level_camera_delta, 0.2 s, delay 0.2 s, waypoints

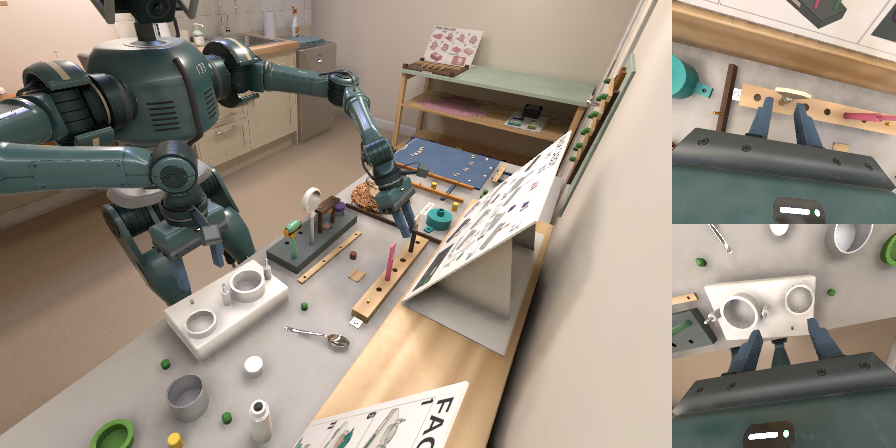R -224 446 456, 0 100 0, -57 0 -83, 63. L 206 519 703, 44 85 -30, -57 1 -82, 30. Base. Camera 605, 2 59 81, 100 -4 0

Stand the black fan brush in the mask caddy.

R500500500500501501500 L511514493500500500500 B500500500
